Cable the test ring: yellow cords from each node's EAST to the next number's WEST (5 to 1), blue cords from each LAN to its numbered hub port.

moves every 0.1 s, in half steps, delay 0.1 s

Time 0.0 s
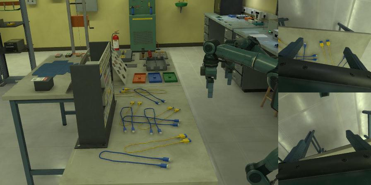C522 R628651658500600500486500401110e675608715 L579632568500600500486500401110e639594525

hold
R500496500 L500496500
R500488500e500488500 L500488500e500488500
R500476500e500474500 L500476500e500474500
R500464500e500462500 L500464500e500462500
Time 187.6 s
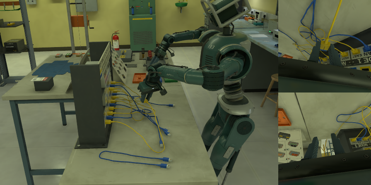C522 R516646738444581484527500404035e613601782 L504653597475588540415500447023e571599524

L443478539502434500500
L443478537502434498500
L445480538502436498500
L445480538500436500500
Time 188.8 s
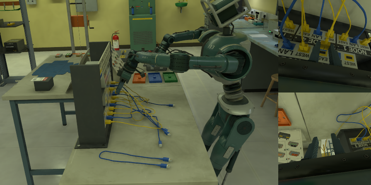C522 R516646738444581484527500404035e613601782 L466646614453588500500500400023e542590558

L490502501
hold
hold
hold
L492500497498498498500
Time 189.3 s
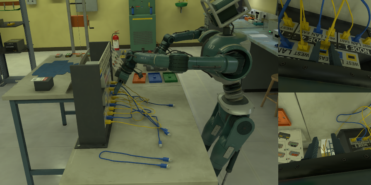C522 R516646738444581484527500404035e613601782 L464647614453588500500500400023e541591560

L486502499498496496500
L486502501
L488500499
L488500499
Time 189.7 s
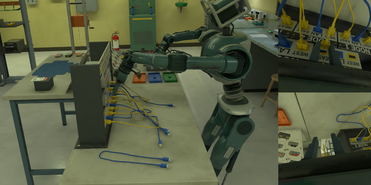C522 R516646738444581484527500404035e613601782 L461647614455589499502499400023e540592563

L488500499
L486502501
L482502499
L480502498
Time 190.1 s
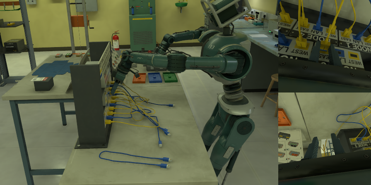C522 R516646738444581484527500404035e613601782 L459647614455589499501499400023e539593564

L478504498
L478506498e497500510
L478506498e497496510
hold
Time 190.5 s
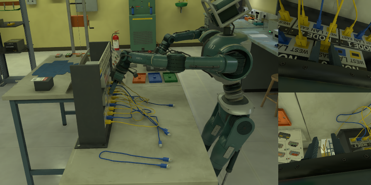C522 R517646737443581484527500404035e614601782 L457647614456590499501499400023e538593566

hold
L490504497
L494502498
hold
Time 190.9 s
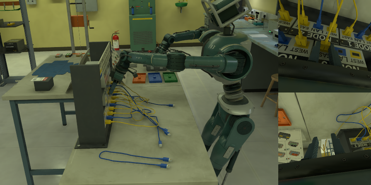C522 R517646738444581484527500404035e614601782 L457647614456590499501499400023e538592567

hold
hold
L498500498
L500500500500500502512
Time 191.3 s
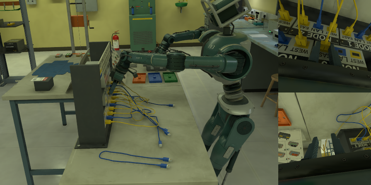C522 R516646738444581484527500404035e613601782 L457647614455589499501499400023e539592566

L502500500
hold
hold
L500498500
